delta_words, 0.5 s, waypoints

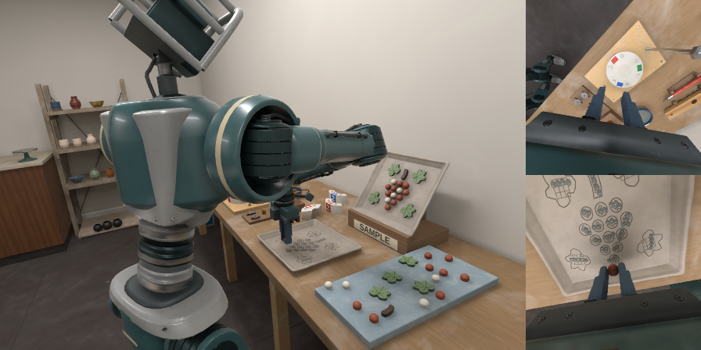R 37 478 914, -1 100 0, 41 0 -91, 19. L -160 306 1369, 1 100 0, 53 -1 85, 30. Base. Camera 528, -2 27 96, 100 8 0

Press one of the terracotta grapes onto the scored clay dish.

R right 1 down 7 tipright 1 close 3 L right 0 B500500500
